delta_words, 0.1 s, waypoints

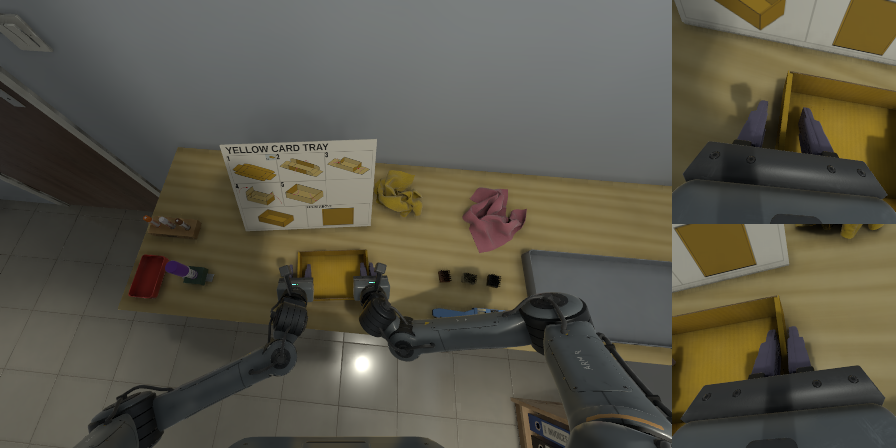R 95 815 170, -2 71 71, 100 0 2, 16. L -111 817 165, -2 71 71, 100 0 2, 44. Base. Head 0 69. Camera 1629, 0 93 36, 100 0 0

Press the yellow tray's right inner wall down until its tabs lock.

R right 0 tipaway 0 open 28 L up 1 away 1 tipaway 0 B500500500 E501500
